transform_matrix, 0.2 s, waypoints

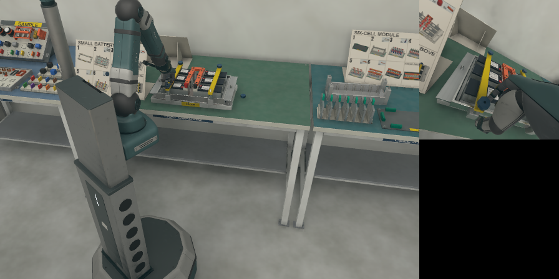R 452 238 980, -10 13 -99, 96 27 -7, 25, tips 15 20 124, 15 77 126, 7 43 74. Base. Camera -553 -1097 1947, 54 56 -63, 71 -71 -1
matrix: -0.256 0.961 -0.104 0.452 0.954 0.268 0.131 0.238 0.154 -0.066 -0.986 0.980; gripper: 0.025; thumb: 0.015 0.020 0.124; index: 0.015 0.077 0.126; middle: 0.007 0.043 0.074
base: 0.000 0.000 0.000

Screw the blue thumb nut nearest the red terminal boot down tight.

matrix: -0.244 0.964 -0.105 0.444 0.958 0.257 0.128 0.228 0.150 -0.070 -0.986 0.980; gripper: 0.024; thumb: 0.016 0.019 0.125; index: 0.015 0.074 0.125
